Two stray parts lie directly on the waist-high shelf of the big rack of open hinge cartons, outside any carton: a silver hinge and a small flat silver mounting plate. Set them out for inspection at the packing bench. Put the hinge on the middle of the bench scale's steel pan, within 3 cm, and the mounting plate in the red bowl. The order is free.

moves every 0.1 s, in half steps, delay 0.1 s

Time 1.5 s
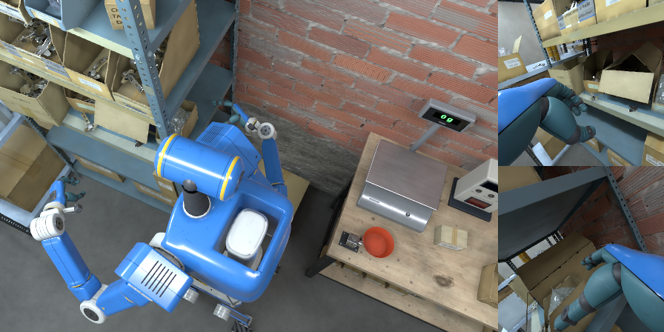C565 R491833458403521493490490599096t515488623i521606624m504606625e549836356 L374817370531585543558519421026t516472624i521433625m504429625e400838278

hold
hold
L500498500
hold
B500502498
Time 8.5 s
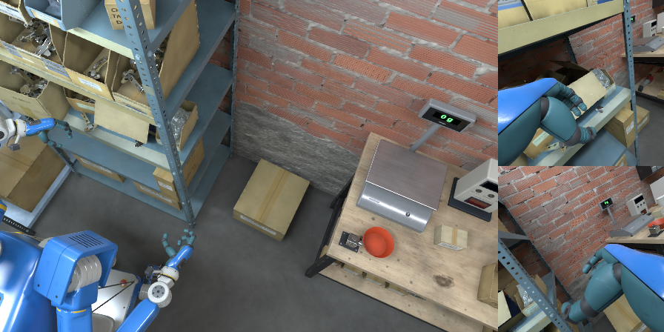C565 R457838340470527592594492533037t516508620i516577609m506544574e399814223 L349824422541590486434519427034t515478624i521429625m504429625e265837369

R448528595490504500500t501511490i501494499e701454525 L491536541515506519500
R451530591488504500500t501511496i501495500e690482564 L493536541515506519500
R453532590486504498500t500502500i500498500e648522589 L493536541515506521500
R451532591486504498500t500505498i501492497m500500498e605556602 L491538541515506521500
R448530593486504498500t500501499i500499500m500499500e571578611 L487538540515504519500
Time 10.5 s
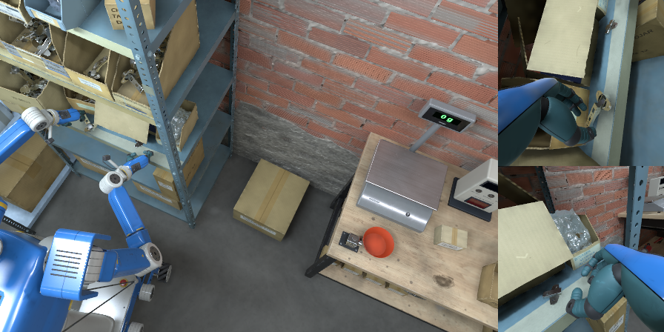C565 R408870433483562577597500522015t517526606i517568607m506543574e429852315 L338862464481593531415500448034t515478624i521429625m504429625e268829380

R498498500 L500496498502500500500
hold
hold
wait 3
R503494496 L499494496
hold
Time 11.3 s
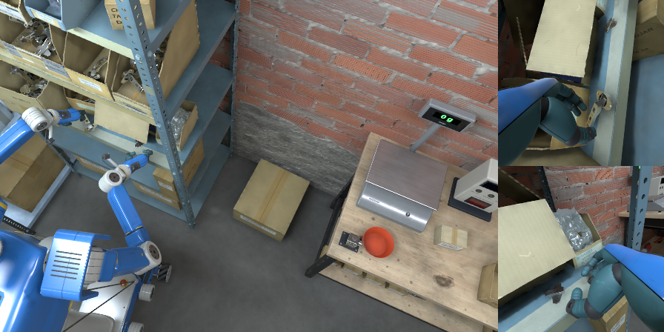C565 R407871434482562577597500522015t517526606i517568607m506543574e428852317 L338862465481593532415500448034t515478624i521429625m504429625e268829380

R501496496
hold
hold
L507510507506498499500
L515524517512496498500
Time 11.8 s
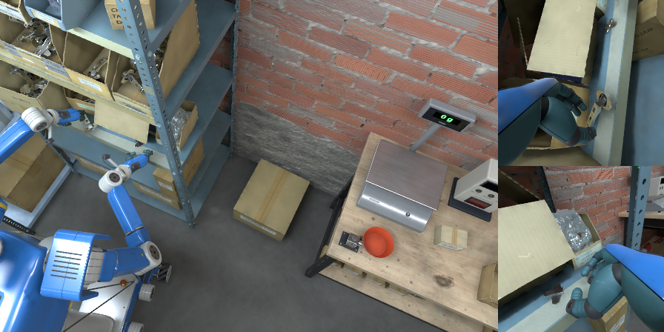C565 R408870433482562577597500522015t517526606i517568607m506543574e428852317 L338862465481592533415501448034t515478624i521429625m504429625e268828380

L522538524516496499500
L524542528518496499500
L517538523512496498500
L512532516
L506528513
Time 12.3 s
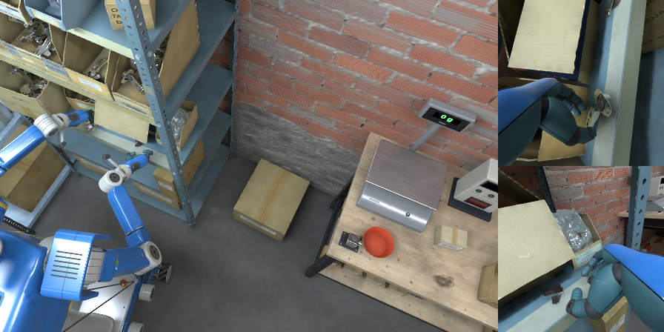C565 R408870433482562577597500522015t517526606i517568607m506543574e428852317 L342872472481588543417508445034t515478624i521429625m504429625e274833379

L502522511502500500500
L501512504
hold
hold
Lt500496500i500505500m500505500
hold
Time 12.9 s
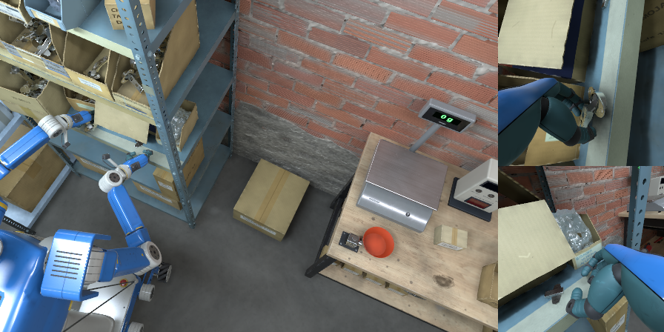C565 R408870433482562577597500522015t517526606i517568607m506543574e428852317 L343876474480588543417509445034t515478624i521429625m504429625e277833379

Li500505500m500505500
Lt500497500i500505500m500505500
Lt500497500i500505500m500505500
Lt499497500i500505500m500505500
Lt499496500i500505500m500505500
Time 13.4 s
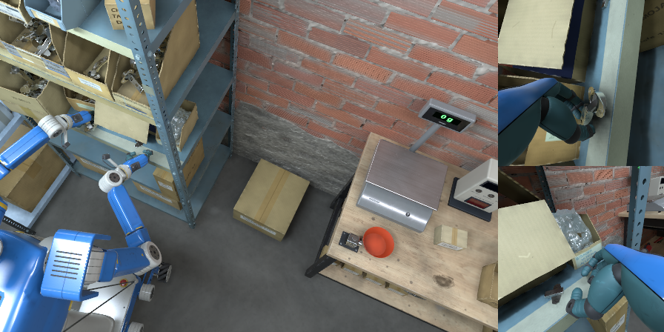C565 R408870433482562577597500522015t517526606i517568607m506543574e428852317 L343876474480588543417509445022t516473624i521436625m504436625e277833379

Lt500496500i500505500m500505500
Lt500496500i500505500m500505500
Li500503499m500501499
L498498498t501490497i500506497m500502498
Lt502483494i499510495m500504497
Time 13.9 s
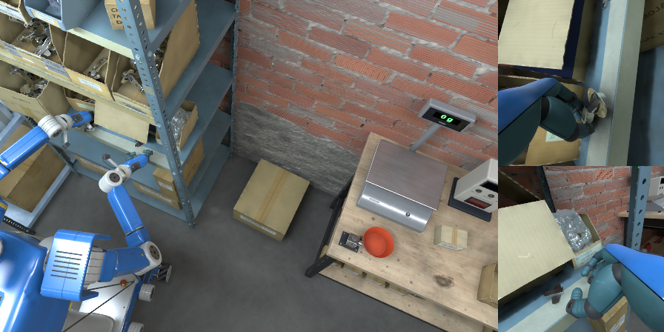C565 R408870433482562577597500522015t517526606i517568607m506543574e428852317 L343876474480588543417509445015t515471625i521441626m504441626e277833379

Lt502482494i499511496m500505498
Lt502482494i499512496m500507497
hold
hold
R497504506t500498500i500502500 L496478489m501506498
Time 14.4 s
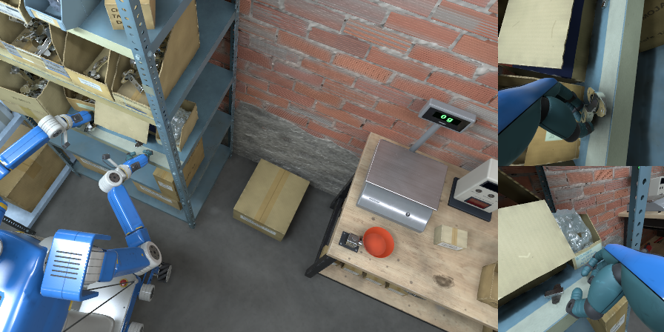C565 R408870433482562577597500522015t517526606i517568607m506543574e428852317 L343876474480588543417509445013t515469624i521441625m504441625e277833379

R495512515500498500500 L491460478
R493518527500496500500 L480450462
R493524533500494500500 L471450445
R490524535500494500500 L466450423500506500500
R491522533500496500500 L469452406500514500500
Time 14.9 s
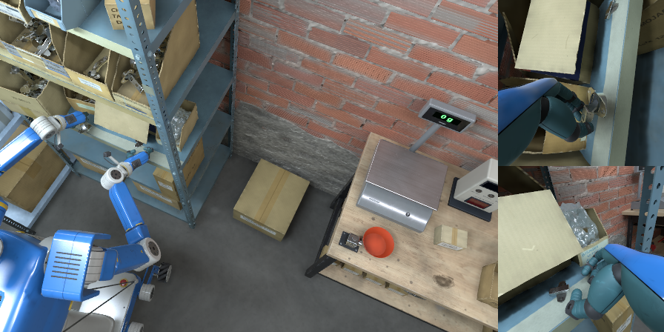C565 R406875439480562576597500525018t517524606i517570607m506543574e427852321 L339868467480588543417509445013t515469624i521441625m505441625e270834376

R492516527 L477460393502520500500
R494510521500498500500 L486464390502524500500
R495506517 L491470393502526502500
R495506517 L494472402500524502500
R497506518 L496480424500518500500
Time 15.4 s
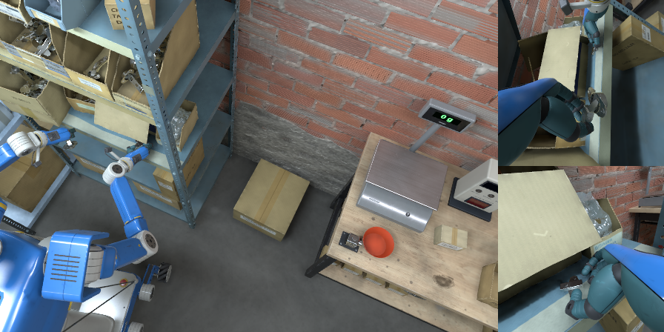C565 R404879446479562576596500527018t517524606i517570607m506543574e425850327 L334858441488587548409509461013t515469624i521441625m505441625e251833364

R497504516 L498486451500512500500
L500492476
hold
hold
hold
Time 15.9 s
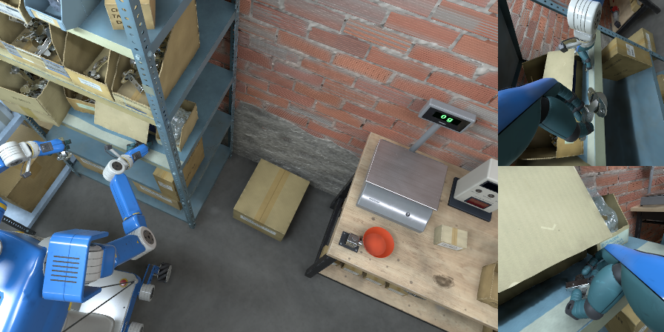C565 R403881450479562576596500527018t517524606i517570607m506543574e423850330 L333855430492587549405509470013t515469624i521441625m505441625e245832359

hold
R500498498
R500502498
R500504498
R500498498
hold
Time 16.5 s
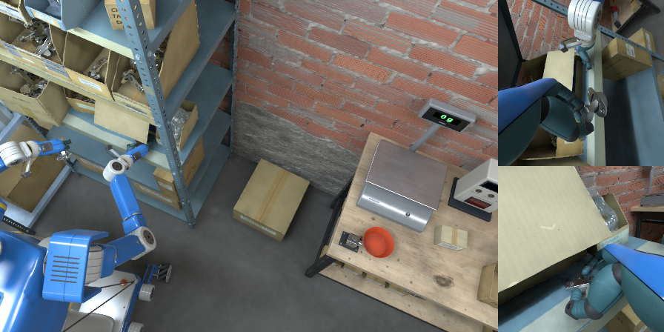C565 R403881450479562576596500527018t517524606i517570607m506543574e423850330 L333855430492587549405509469013t515469624i521441625m505441625e245831359

Rt499499500
hold
hold
Rt500499501
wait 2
R500502498t500500501i500499500
Rt500505500i500495500
hold
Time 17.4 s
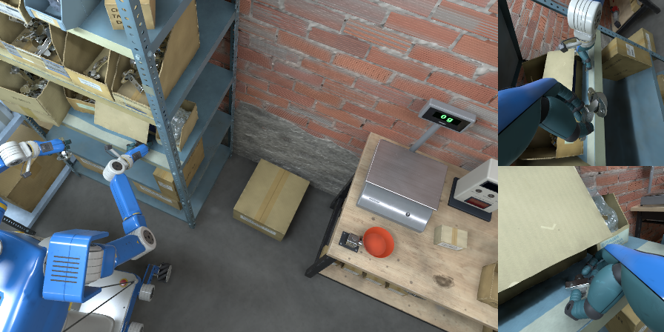C565 R403881450478562576596500527019t517523607i517570607m506543574e423850330 L334855430492587549405509469013t515469624i521441625m505441625e245831359

hold
Rt500503500i501496501
Ri501496501
Rt499497500i500496501
R500502498i500495500
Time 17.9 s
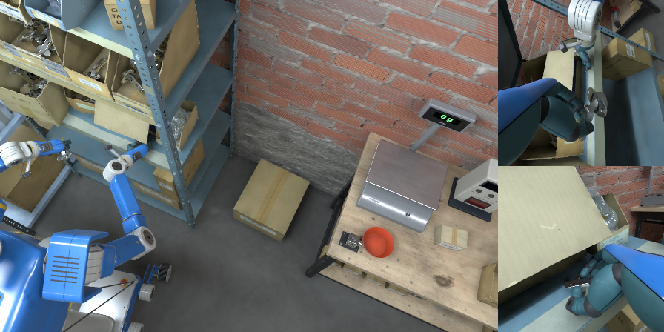C565 R403881450479562576596500527010t518528607i518564608m506543574e423850330 L333855430492587549405509469013t515469624i521441625m505441625e245831359

Rt499500499i499499499
Rt500504499i500498499m500500498
Rt500507498i501497498m500500497
Rm500500497
Rt500505499i501496499m500500497
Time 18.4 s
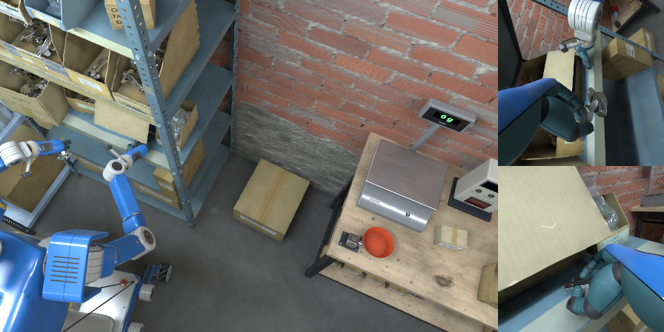C565 R403881450479562576596500527007t518530605i518560607m506543573e423850330 L333855430492587549405509469013t515469624i521441625m505441625e245831359

Rt500504499i500496499m500500497
Rt500504499m500500497
Rt500504499i501495498m500500497
R501496492t500503499i501495499m500500497
R499488480i501496499m500500497
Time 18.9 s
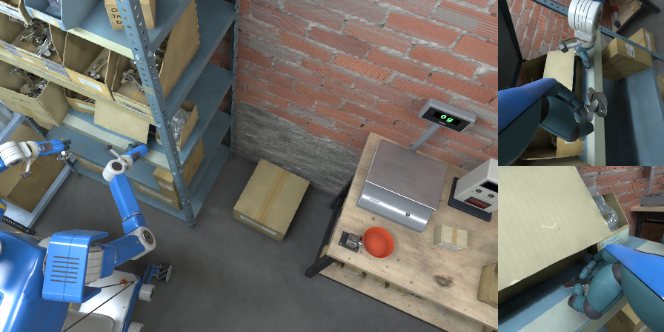C565 R403881450478562576596500527004t518532606i518559607m506543568e423850330 L333855430492587549405509469013t515469624i521441625m505441625e245831359

R494478465t499502499m500500497
R486474451t499501499i499498499m500501499 Lt501483494m500507497
R476468437i500498499m500501501
R464460423
R460460412492494497500m500500502
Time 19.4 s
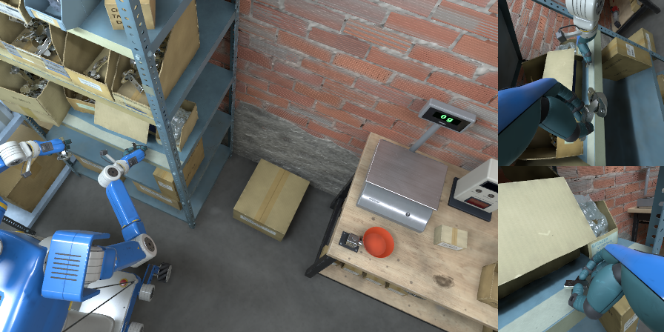C565 R400876440478562576596500527003t518533606i518558607m506544565e423852322 L334855430492587548405509469013t515469624i521441625m504441625e245831359

R459466406485488493500e512508453
R459472402479486491500e515504458
R460474398479484491500e513502460
R462476399479484491500
R460476396477484490500t500502499i500497499
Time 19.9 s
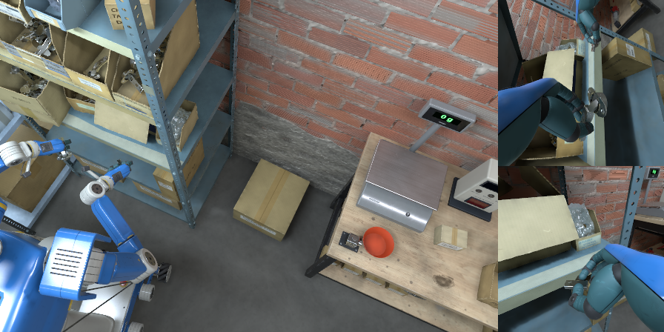C565 R389869415476572565593499536003t518533606i519558607m506544567e426855309 L333855430492587548405509469013t515469624i521441625m504441625e245831359

R461478402477484490500
R462480409479486492500e465512452
R471484428483488493500e443516442
R479488452488492496500e443512450
R490492474t500501499e466506472
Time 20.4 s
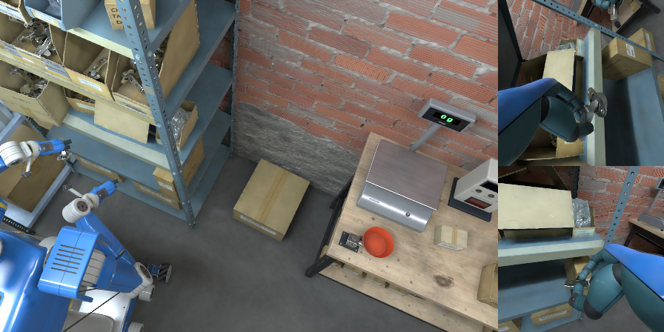C565 R380864391474584547588500548003t518533606i518558608m506544567e420857297 L334855430492587549405509469013t515469624i521441625m504441625e245831359

Re486502488
Rm500500501
hold
hold
hold
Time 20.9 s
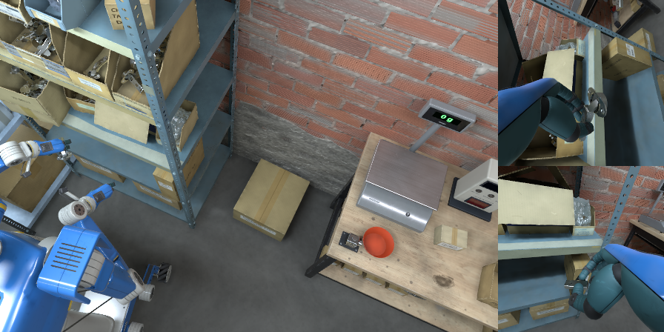C565 R378863388474586545587500549003t518533606i518558608m506544568e415858293 L333855430492587548405509469013t515469624i521441625m504441625e245831359

hold
B500495500
B499488499
R505498497500500500500 B498479497
B497471496
